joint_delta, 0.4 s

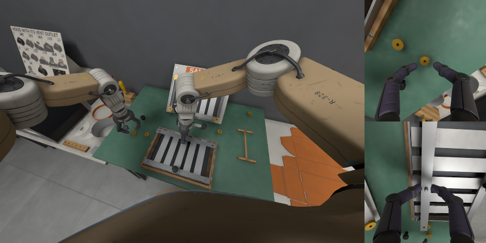R joints 91 -3 -116 79 -65 6 18, 380 -65 65, -1 0 -100, -91 42 0, 14, tips 0 -14 145, 0 17 146. L joints 87 12 -115 58 -66 10 70, 474 212 48, 0 0 -100, -34 94 0, 33, tips 0 26 146, 0 -24 147. Torso joints 607. Base. Camera 91 -9 607, 58 -8 -81, -14 -99 0

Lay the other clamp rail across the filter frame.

R495497479432513531439486t500535477i500447456 L500500500501500500500501t500500500i500500500 B500500500
